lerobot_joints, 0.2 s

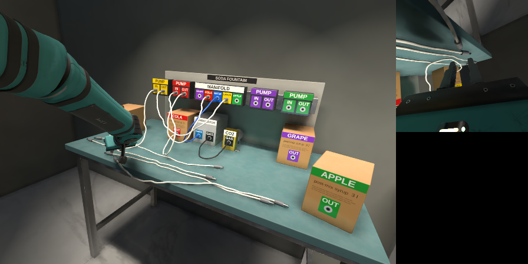R joints -13 -3 124 67 34 -91, 659 259 844, 46 63 -63, -81 59 0, 26. Base. Camera 8 -289 1198, 91 27 -31, 30 -95 6
{"j1.pos": -13.3, "j2.pos": -2.6, "j3.pos": 124.4, "j4.pos": 66.8, "j5.pos": 33.7, "j6.pos": -91.0, "grip.pos": 24, "forward.pos": 0.0, "left.pos": 0.0, "turn_left.pos": 0.0}

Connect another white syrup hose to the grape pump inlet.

{"j1.pos": -13.7, "j2.pos": -0.7, "j3.pos": 125.5, "j4.pos": 70.0, "j5.pos": 32.8, "j6.pos": -95.0, "grip.pos": 24, "forward.pos": 0.1, "left.pos": 0.0, "turn_left.pos": 0.0}
